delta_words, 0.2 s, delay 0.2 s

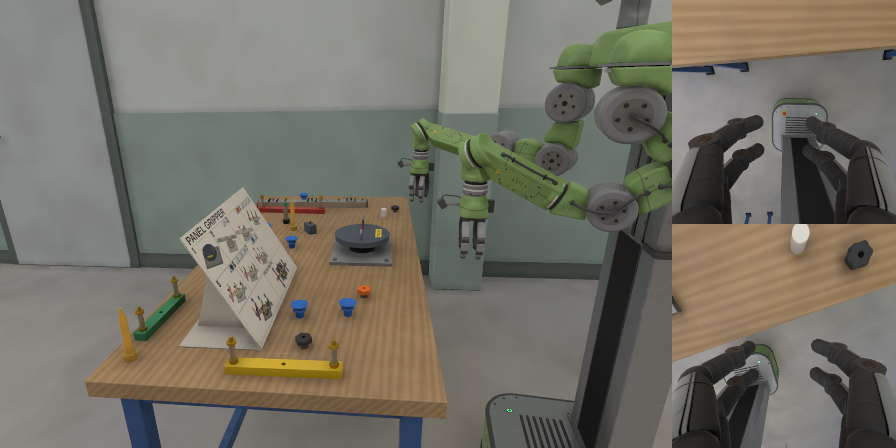R 319 454 1611, 0 100 0, 41 0 91, 61, tips 18 -39 146, 18 39 147, -18 39 147, -18 -39 147. L 342 435 1022, 0 100 0, 21 0 98, 46, tips 18 31 146, 18 -31 146, -18 -31 146, -18 31 146. Base. Camera 572, -1 33 94, 100 2 0

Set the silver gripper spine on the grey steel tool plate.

R left 1 up 6 open 1t500499500i500500500m500500500r500500500 L up 6 tipaway 0 open 1t500500500i500501500m500501500r500499500
